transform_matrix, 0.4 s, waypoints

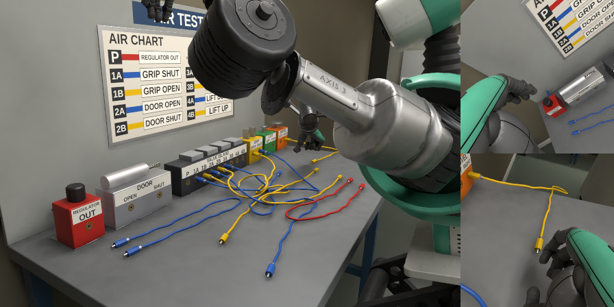R 503 -444 68, 37 -9 -92, -25 -97 -1, 20, tips 17 22 106, 17 72 107, 7 43 74, -10 40 66, -21 39 60. L 470 239 488, 0 0 -100, -100 0 0, 96, tips 15 12 123, 21 -106 124, 4 -106 125, -13 -107 122, -28 -104 102. Base. Camera 37 737 404, 54 -80 -27, -83 -56 0
right matrix: 0.894 -0.251 0.372 0.503 -0.236 -0.968 -0.086 -0.444 0.382 -0.011 -0.924 0.068; gripper: 0.020; thumb: 0.017 0.022 0.106; index: 0.017 0.072 0.107; middle: 0.007 0.043 0.074; ring: -0.010 0.040 0.066; little: -0.021 0.039 0.060
left matrix: -0.001 -1.000 -0.002 0.470 -1.000 0.001 0.001 0.239 -0.001 0.002 -1.000 0.488; gripper: 0.096; thumb: 0.015 0.012 0.123; index: 0.021 -0.106 0.124; middle: 0.004 -0.106 0.125; ring: -0.013 -0.107 0.122; little: -0.028 -0.104 0.102
base: 0.000 0.000 0.000

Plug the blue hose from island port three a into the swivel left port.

right matrix: 0.710 -0.640 0.294 0.510 -0.597 -0.768 -0.230 -0.396 0.373 -0.012 -0.928 0.066; gripper: 0.021; middle: 0.006 0.044 0.074; ring: -0.010 0.040 0.065; little: -0.021 0.039 0.059
left matrix: 0.000 -1.000 -0.003 0.470 -1.000 0.000 0.000 0.239 0.000 0.003 -1.000 0.487
